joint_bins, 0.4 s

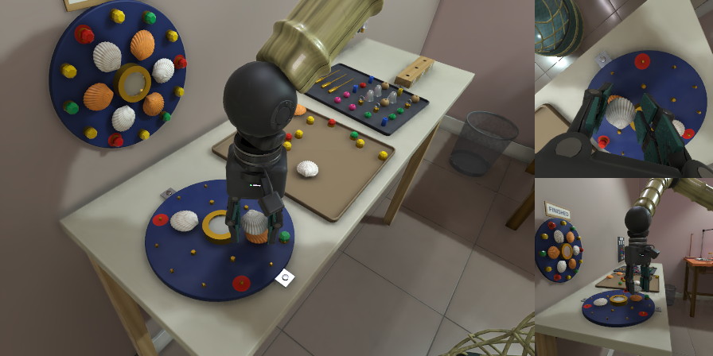R joints 120 5 43 92 -52 -51 -50, 751 78 78, -1 0 -100, 94 34 -1, 46. Torso joints 626. Base. Camera 630 418 523, 21 -70 -69, -93 -35 6

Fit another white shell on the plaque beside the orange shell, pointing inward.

115 114 132 106 131 124 117 84 128 128 128 128
